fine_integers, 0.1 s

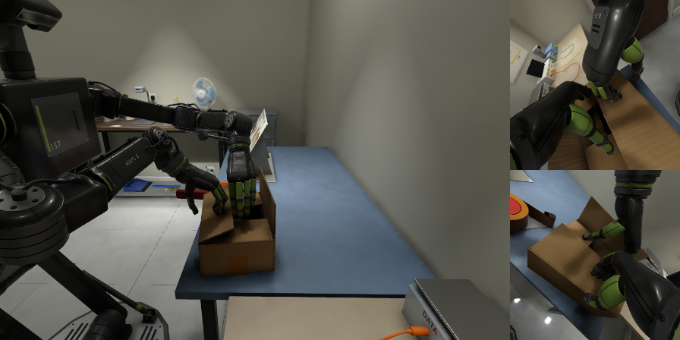R 473 -43 133, 2 0 -100, 96 29 2, 38, tips 15 19 124, 21 71 124, 4 72 124, -12 74 121, -27 77 109. L 551 -13 141, 1 2 -100, -12 99 1, 96, tips 16 16 121, 19 -105 124, 4 -106 126, -13 -107 122, -28 -104 102. Base. Camera 635 -676 498, -4 93 -37, 100 4 0
47267,-4324,13307,18651,25109,205,3773,1472,1884,12411,2100,7088,12432,410,7225,12402,-1229,7448,12124,-2748,7699,10907,55131,-1288,14073,-1892,31284,229,9600,1637,1625,12055,1905,-10465,12445,443,-10638,12583,-1276,-10674,12183,-2810,-10407,10229,0,0,0

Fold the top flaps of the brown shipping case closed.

47430,-4798,11760,18795,25135,-82,4489,1458,1877,12410,2093,7638,12610,330,8060,12652,-1237,7519,12139,-2749,7715,10907,56507,-1221,19170,-1775,30391,182,9600,1517,1317,12259,2137,-10635,12407,447,-10660,12578,-1272,-10671,12186,-2798,-10442,10276,-3,-4,-2
